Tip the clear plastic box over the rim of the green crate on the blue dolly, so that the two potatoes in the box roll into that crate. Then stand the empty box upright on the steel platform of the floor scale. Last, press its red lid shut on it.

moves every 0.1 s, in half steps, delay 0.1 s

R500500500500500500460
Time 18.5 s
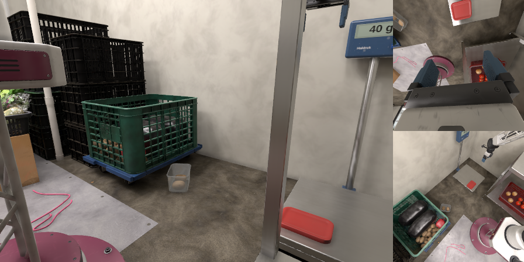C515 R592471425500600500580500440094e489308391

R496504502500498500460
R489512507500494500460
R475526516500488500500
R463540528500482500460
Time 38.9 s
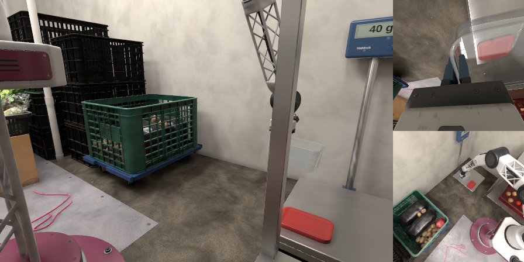C515 R595583479499600500574501433007e521403435

R554586455500488498500
R548578461500492498500
R541568470500494498500
R530550477500496498500
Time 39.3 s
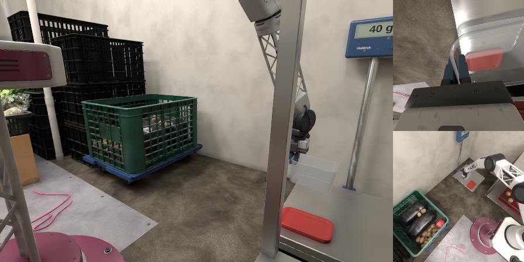C515 R607603468499600500580501440007e529426428

R517530486
R508512495
hold
hold
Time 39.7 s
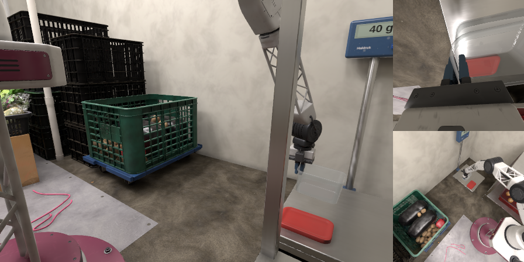C515 R611609466500600500581501441007e530430426

hold
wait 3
R500500502
hold
hold
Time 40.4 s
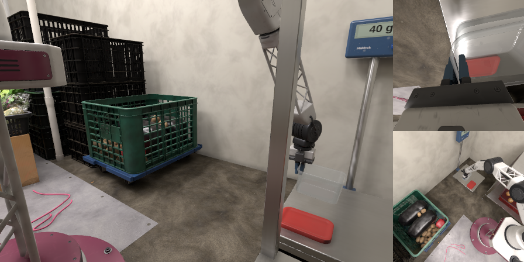C515 R611609466500600500581500441007e530430427

hold
R498508500
R498518500
R500536500
R500546500
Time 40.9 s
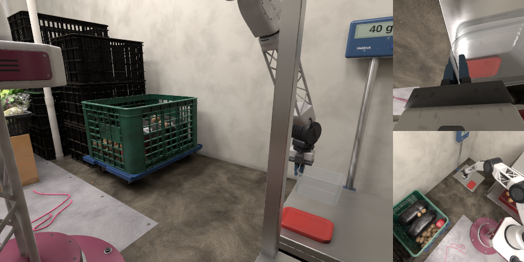C515 R611613466500600500581501441007e530434427

R500548500
R500542500
R502534500
R500528500
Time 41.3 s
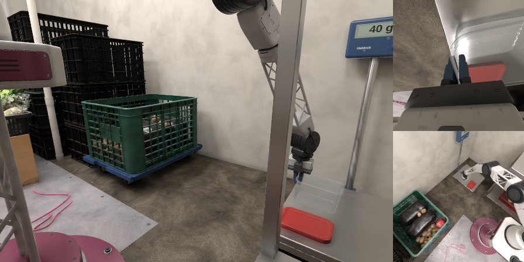C515 R610621466500600500581501441007e530442427

R502518500
R498514500
hold
hold
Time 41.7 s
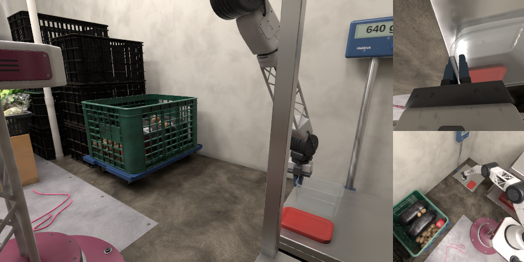C515 R611624466502600498581497441007e530446427

hold
R498506500502500504521
hold
hold
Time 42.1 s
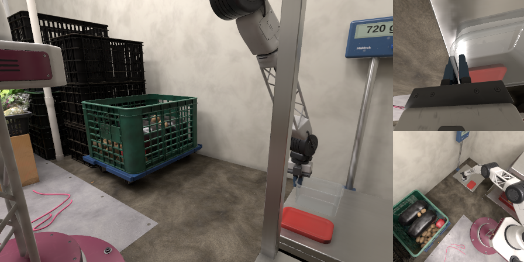C515 R611624466502600498581497441009e530446427

hold
hold
R500498500502500502500
R500494500
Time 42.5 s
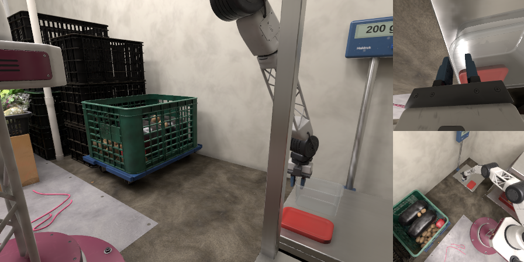C515 R611625466501600500581499441028e530446427

R500484500
R498466498
R496446496
R486440483
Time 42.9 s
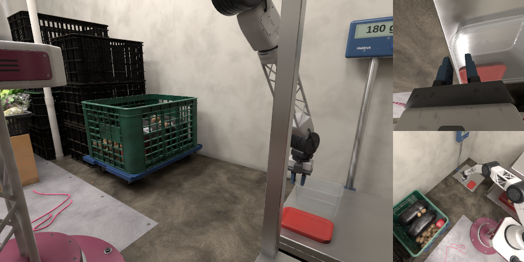C515 R610620466500600500581500441028e530443427

R475450466
R456470444
R445486429
R438504420
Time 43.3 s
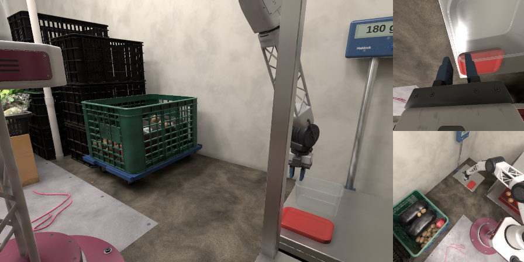C515 R604611457500600500581500441028e530428424

R438522424
R445538429
R450554437
R461550450
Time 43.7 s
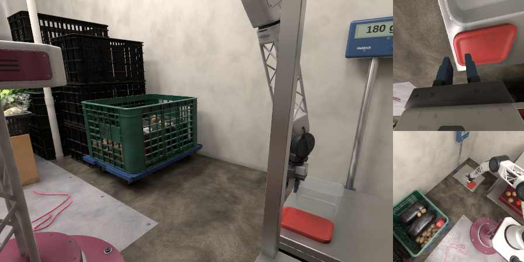C515 R590618440500600500581500441028e531425416

R471538467
R488520481
hold
R500502498
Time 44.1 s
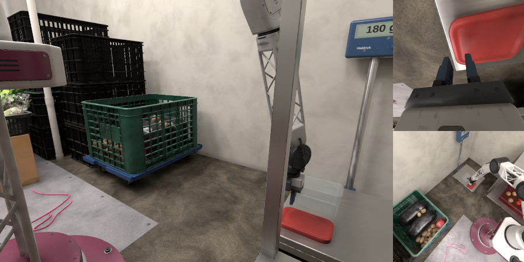C515 R586623435500600500581500441028e531428413

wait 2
R498508502
R494518503
R490534503
R490544505
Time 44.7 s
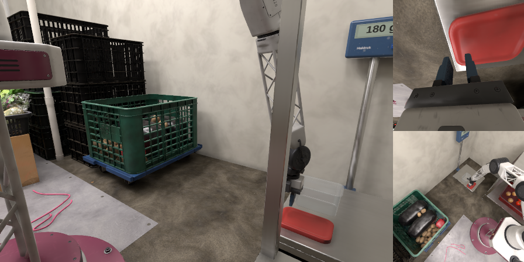C515 R586626435500600500581500441028e531432414

R491548507
R494544505
R498534502
R498526500
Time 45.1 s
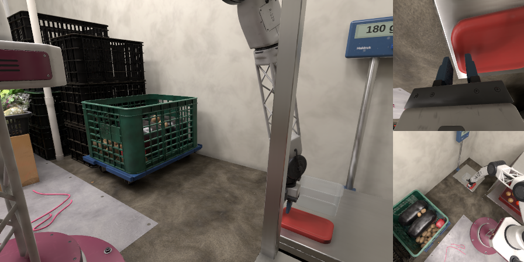C515 R584636436500600500581500441028e531441415

R502514502
R498510500
hold
hold
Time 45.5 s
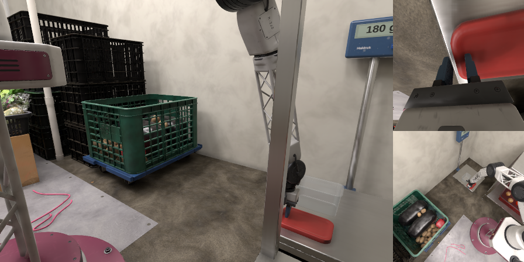C515 R584638436500600500581500441028e531443415

hold
R500502500500500500472
hold
hold
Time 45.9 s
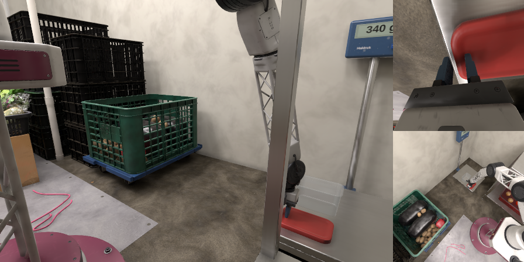C515 R584638436500600500581500441028e531443415

hold
hold
hold
hold
